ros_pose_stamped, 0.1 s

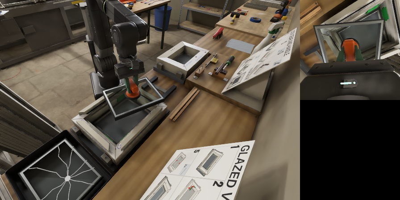R 484 58 1020, 20 3 -98, 12 -99 0, 26. Base. Camera 956 -68 1458, -63 28 -72, 38 93 4
pose: {position: {x: 0.4839, y: 0.0583, z: 1.0201}, orientation: {x: -0.993, y: -0.061, z: -0.100, w: 0.008}}
gripper: {position: 0.0256}
base: {forward: 0.0000, left: 0.0000, turn_left: 0.000}

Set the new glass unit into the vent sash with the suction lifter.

pose: {position: {x: 0.4992, y: 0.0323, z: 1.0235}, orientation: {x: -0.985, y: -0.137, z: -0.101, w: 0.017}}
gripper: {position: 0.0000}
base: {forward: 0.0001, left: 0.0000, turn_left: 0.000}
